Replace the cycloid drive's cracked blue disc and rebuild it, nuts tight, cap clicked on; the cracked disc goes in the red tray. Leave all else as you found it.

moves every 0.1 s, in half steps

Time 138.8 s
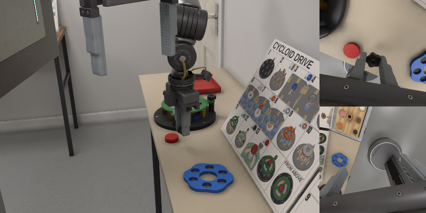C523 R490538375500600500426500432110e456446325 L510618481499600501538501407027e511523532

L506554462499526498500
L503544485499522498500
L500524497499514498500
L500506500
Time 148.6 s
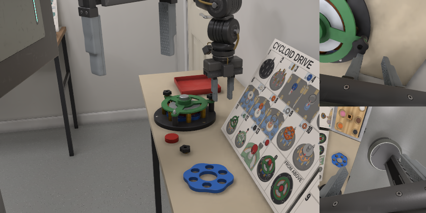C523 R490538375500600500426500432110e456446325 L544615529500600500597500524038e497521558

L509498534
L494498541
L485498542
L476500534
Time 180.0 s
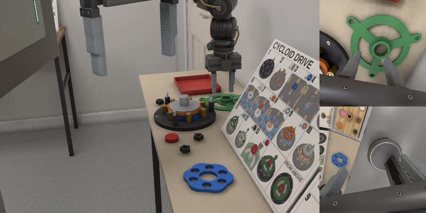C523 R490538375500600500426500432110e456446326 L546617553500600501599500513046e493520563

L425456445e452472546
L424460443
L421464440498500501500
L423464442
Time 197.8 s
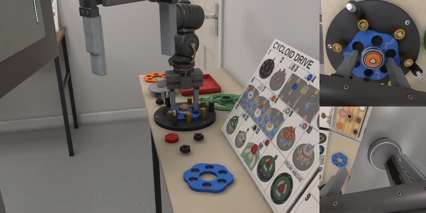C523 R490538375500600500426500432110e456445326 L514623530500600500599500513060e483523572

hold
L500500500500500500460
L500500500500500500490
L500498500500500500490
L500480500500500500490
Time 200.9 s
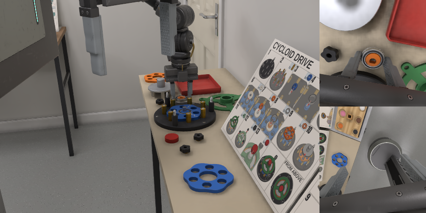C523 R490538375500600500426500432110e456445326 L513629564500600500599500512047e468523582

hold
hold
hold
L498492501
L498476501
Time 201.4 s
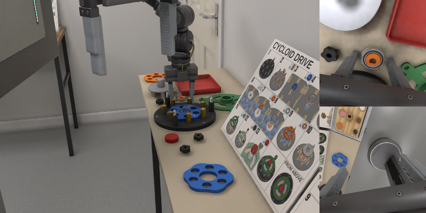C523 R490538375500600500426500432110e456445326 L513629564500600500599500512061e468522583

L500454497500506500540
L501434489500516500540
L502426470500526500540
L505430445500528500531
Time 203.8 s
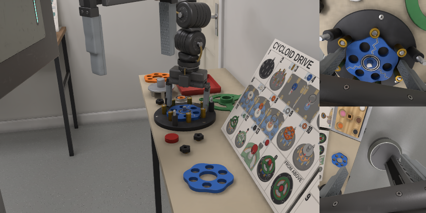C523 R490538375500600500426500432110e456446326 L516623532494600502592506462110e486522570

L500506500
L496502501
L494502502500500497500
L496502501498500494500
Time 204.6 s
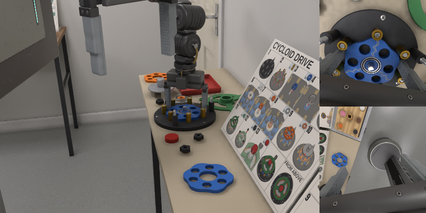C523 R490538375500600500426500432110e456446326 L515624533499600500592500462110e483523572

hold
L502502499
hold
hold
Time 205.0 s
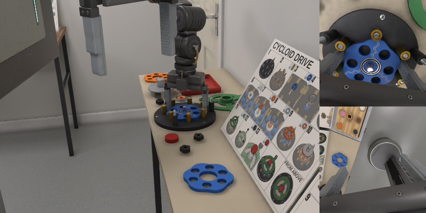C523 R490538375500600500426500432110e456446326 L516625533499600500592500462110e483523572

L500500500
L500500500502500499490
L500500500502500499490
L500500500499500498490
hold
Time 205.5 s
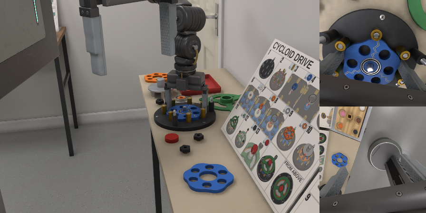C523 R490538375500600500426500432110e456446326 L516625533500600500592500462109e483523572

L500498500
L500490500
L500478500
L499462498
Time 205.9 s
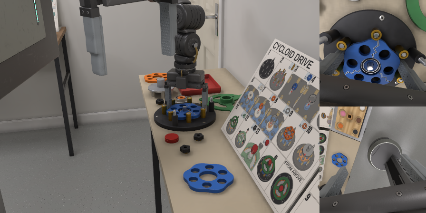C523 R490538375500600500426500432110e456446326 L516624533501600500592499462109e482522573

L498450501
L503442513501504502500
L505442529501508502500
L513456558500512500500
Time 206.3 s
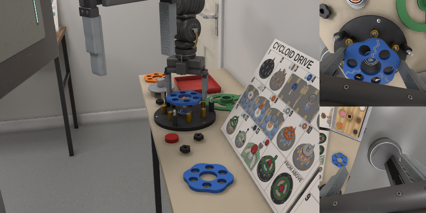C523 R490538375500600500426500432110e456446326 L516612535500600500591500459109e479517576

L517476586500512500500e462480526
L521494601500512500500
L522506605500510500500
L522512608500510500500
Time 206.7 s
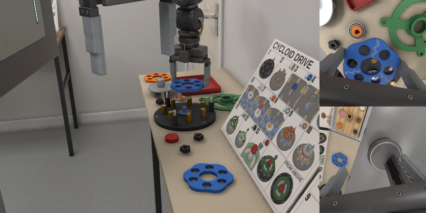C523 R490538375500600500426500432110e456445326 L521610555500600499587500451109e472515580

L522512608502512499500
L522512605502512499500
L522514605502510499500
L524514607502510499500
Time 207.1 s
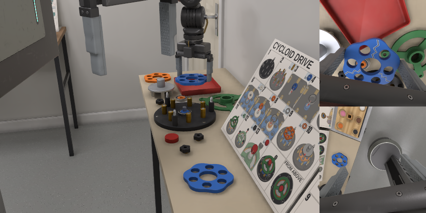C523 R490538375500600500426500432110e456445326 L525612575500600499583499445109e471516581

L522516605503512500500
L522522595503512500500e546514471
L518526580502512499500
L514528556502512499500
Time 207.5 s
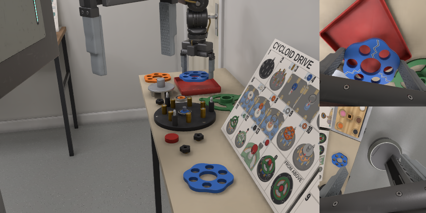C523 R490538375500600500426500432110e456446326 L531617598500600499578499437109e480520575

L507528531502510499500
L504520512
L501506502500502500500
L499500498
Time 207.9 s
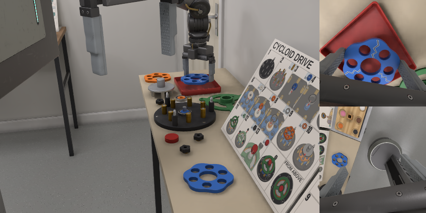C523 R490538375500600500426500432110e456446326 L532621602501600500575499434109e483524572

hold
hold
hold
L500510503
L498522504
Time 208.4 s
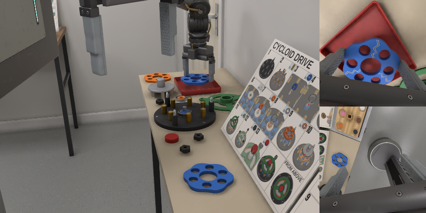C523 R490538375500600500426500432110e456446326 L532622602500600499575499434109e483525572

L500526503
L500522500
L500518500
L500514500
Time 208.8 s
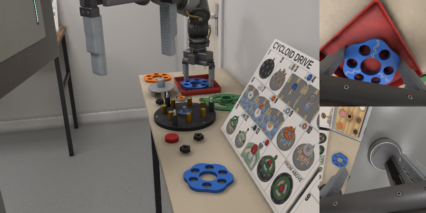C523 R490538375500600500426500432110e456446326 L532627602500600499575499434109e485529570

L500508500
hold
hold
L499502498500502500510
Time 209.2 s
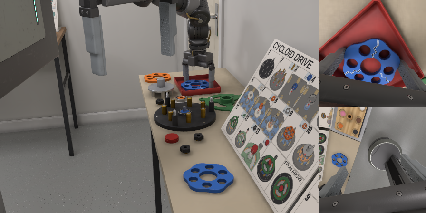C523 R490538375500600500426500432110e456446326 L532628602500600500575500434109e485530569

hold
L500498500500500500500
L500480500
L502458499
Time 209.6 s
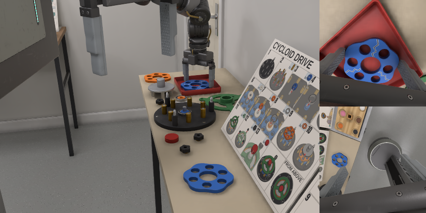C523 R490538375500600500426500432110e456446326 L532625602500600500574500433110e485528570

L500434490
L497422474
L496428444
L497446416
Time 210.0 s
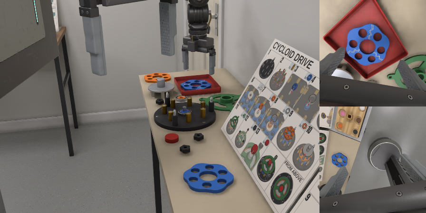C523 R490538375500600500426500432110e456446326 L531611594500600500574500433110e479517576

L498472394
L499492386
L498502382e504492499
L496506383e514494492
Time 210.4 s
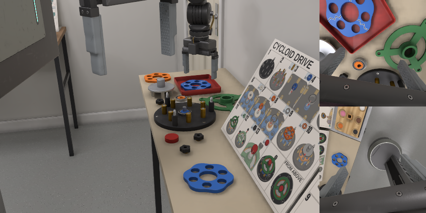C523 R490538375500600500426500432110e456445326 L530609571500600501574500433110e475514578

L498506382e523498484
L498506382
L499504383
L497504384
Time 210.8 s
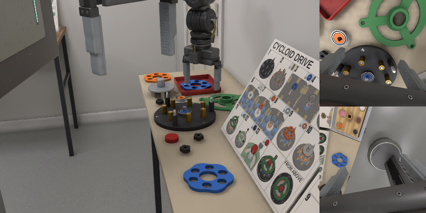C523 R490538375500600500426500432110e456445326 L530610546500600501575500433110e481514574

L496504383
L497504384e551502454
L497504384e557502447
L498504382e555504441
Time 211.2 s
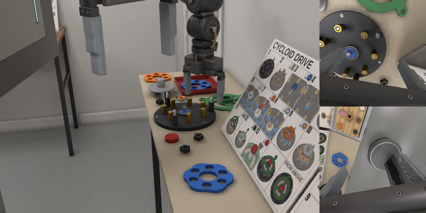C523 R490538375500600500426500432110e456445326 L528611521500600500575500433110e492515564

L496504383e557508434
L497504384e558510425
Re499506496 L498506382e556510419
L497504384e550512419
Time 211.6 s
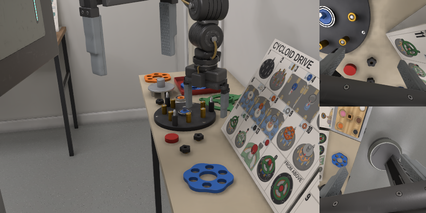C523 R490538375500600500426500432110e457445325 L527612497500600500575500433110e504517549

L496504383e548512410
L497502384e545508405
L497504384500498500500e540510399
L499504386e533510400
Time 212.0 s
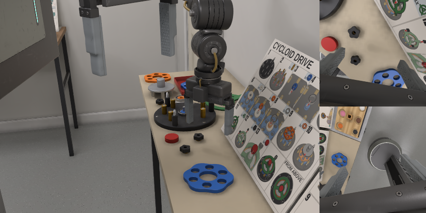C523 R490538375500600500426500432110e456446325 L527613476500600501575500434110e513519529

L498506382e530498387
L496512386e523494384
L499524396e513508395
L497540413
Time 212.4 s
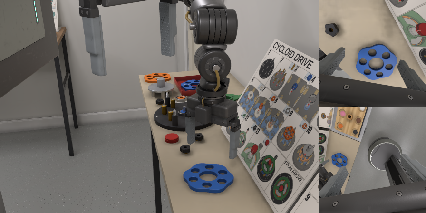C523 R490538375500600500426500432110e456446325 L525617449500600501575501434110e517520505

L498548443
L499546473
L501530492
hold
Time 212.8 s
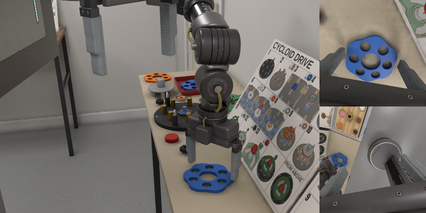C523 R490538375500600500426500432110e456446325 L525624443500600501575501434110e517527496

hold
hold
hold
hold
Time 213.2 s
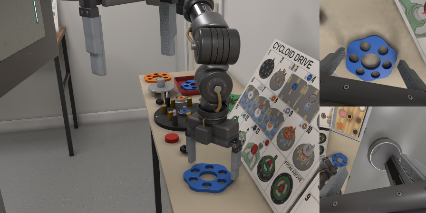C523 R490538375500600500426500432110e456446325 L525624443500600500575500434110e517527496

L501500502504500505500
L502502499507500509500
L503504498
L500508497
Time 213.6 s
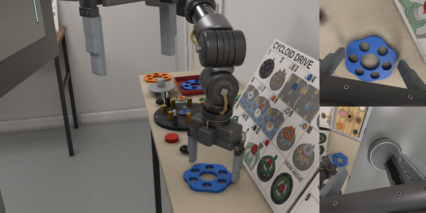C523 R490538375500600500426500432110e456446325 L526625443496600504575506434110e516527492

L500510500
L498510501
L497508502
L497504502
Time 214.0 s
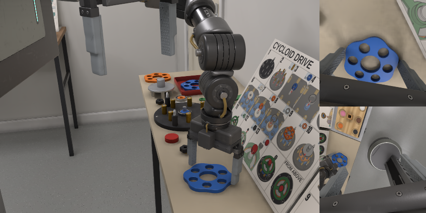C523 R490538375500600500426500432110e456446325 L525627443496600504575506434110e516528492

L497502502499498498500
L498502501496498495500
L498502501495500494500
L498504501495500494500
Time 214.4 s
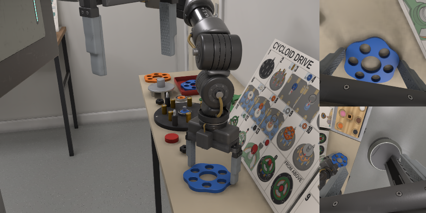C523 R490538375500600500426500432110e456446325 L525627444499600501575501434110e516529495

L500506500
L502508499
hold
hold
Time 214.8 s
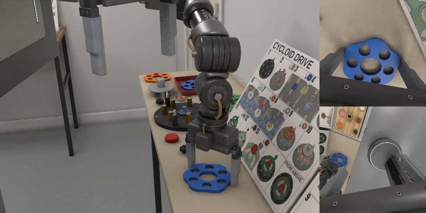C523 R490538375500600500426500432110e456446325 L525629443500600500576500435110e516530495

L500500500
hold
L500500500500502500460
L500500500500502500460
L500500500500500500460
L500500500500500500490
